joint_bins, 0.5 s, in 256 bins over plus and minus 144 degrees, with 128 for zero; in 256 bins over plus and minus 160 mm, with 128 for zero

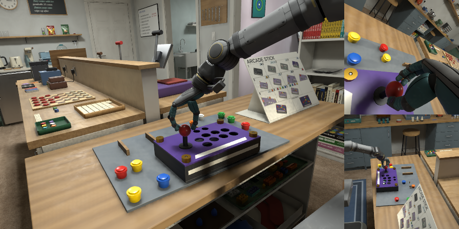R joints 20 13 38 105 17 33 -42, 487 180 128, 0 -1 -100, 69 72 -1, 33, tips 13 17 104, 20 62 106, 6 62 105. Torso joints 447. Base. Camera 1 497 358, 82 -47 -31, -51 -86 -6

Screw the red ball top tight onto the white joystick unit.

125 150 134 102 116 161 97 99 128 130 128 128 127 128 128 127 128 128 128 128 128
